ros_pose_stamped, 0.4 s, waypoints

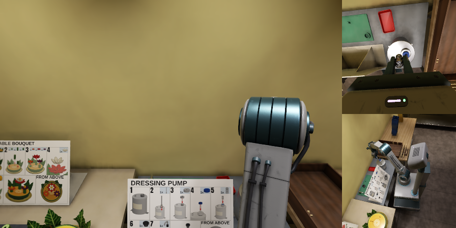R 479 -277 271, 0 1 -100, -11 -99 -1, 20. Base. Camera 14 140 814, 87 -9 -48, -11 -99 0
pose: {position: {x: 0.4794, y: -0.2772, z: 0.2714}, orientation: {x: -0.999, y: 0.054, z: 0.000, w: 0.003}}
gripper: {position: 0.0204}
base: {forward: 0.0000, left: 0.0000, turn_left: 0.000}

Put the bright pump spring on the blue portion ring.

pose: {position: {x: 0.4631, y: -0.3032, z: 0.2857}, orientation: {x: -0.999, y: 0.054, z: 0.002, w: 0.003}}
gripper: {position: 0.0148}
